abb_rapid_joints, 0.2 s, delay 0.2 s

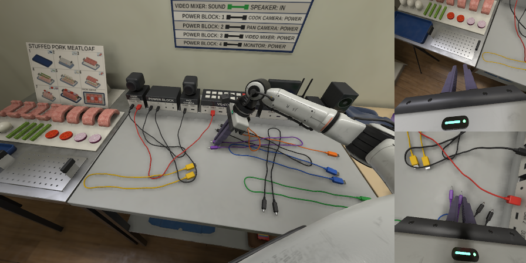R joints 48 54 -49 91 -98 77 -40, 519 -270 17, 15 36 -92, 92 -40 0, 11. L joints 92 86 -85 129 -106 74 45, 452 360 166, 50 0 -87, 0 -100 0, 20. Torso joints 393. Base. Head -22 45. Camera 146 -30 504, 66 -26 -71, -37 -93 0
T_ROB_R: MoveAbsJ [48.3,54.0,-49.1,90.6,-98.3,77.3,-40.5], vmax, fine, tool0;
T_ROB_R: g_MoveTo 10.8;
T_ROB_L: MoveAbsJ [91.8,86.1,-84.7,128.9,-106.3,73.5,44.9], vmax, fine, tool0;
T_ROB_L: g_MoveTo 19.6;
Set_torso [392.7];
Set_base [0.0,0.0,0.0];
Set_head [-21.6,44.9];

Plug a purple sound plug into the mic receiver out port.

T_ROB_R: MoveAbsJ [50.5,55.9,-47.8,92.7,-96.4,80.3,-38.5], vmax, fine, tool0;
T_ROB_R: g_MoveTo 0.0;
Set_base [0.1,0.0,0.0];
Set_head [-21.5,44.9];
